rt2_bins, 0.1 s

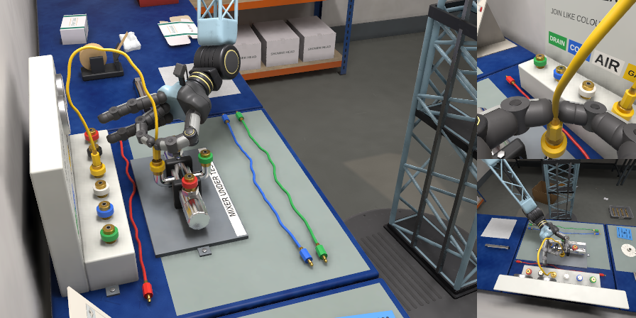R 764 -8 933, 76 59 -27, 61 -79 0, 1, tips 0 -14 157, 30 120 160, 0 10 159, -30 120 161. Base. Camera 998 957 1574, -33 -75 -57, -91 40 0

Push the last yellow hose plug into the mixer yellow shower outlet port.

0 128 128 127 128 128 128 254 128 128 128 128 126 130 128 128 128 128 126 130 128 128 128
